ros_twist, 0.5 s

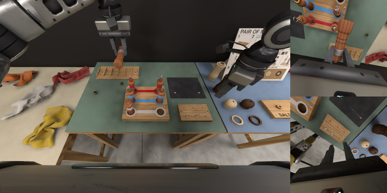R 341 -290 197, 0 0 -100, 77 -64 0, 30. L 514 106 256, 3 -1 -100, 1 100 -1, 27. Base. Head 0 55. Camera 112 0 489, 57 0 -82, 0 -100 0

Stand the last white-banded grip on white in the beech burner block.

right_twist: {linear: {x: 0.000, y: 0.000, z: 0.000}, angular: {x: 0.00, y: 0.00, z: 0.00}}
right_gripper: {position: 0.030}
left_twist: {linear: {x: -0.150, y: -0.143, z: -0.054}, angular: {x: -0.23, y: -0.66, z: -0.23}}
left_gripper: {position: 0.000}
cmd_vel: {linear: {x: 0.000, y: 0.000}, angular: {z: 0.000}}
head: {pan: 0.00, tilt: 0.00}
